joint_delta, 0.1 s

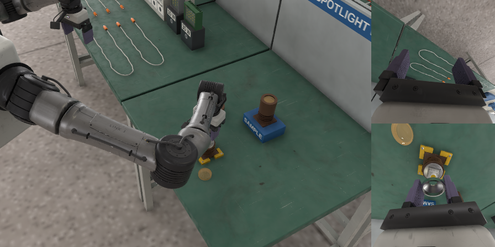R joints 42 75 -54 100 77 -82 23, 444 -498 111, 0 0 -100, 2 100 0, 45. L joints 70 25 -61 115 81 -115 83, 442 77 272, 0 0 -100, 0 100 0, 94. Torso joints 381. Base. Camera -301 -934 1062, 56 40 -73, 58 -81 0

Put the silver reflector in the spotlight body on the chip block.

R496498498497497505500494
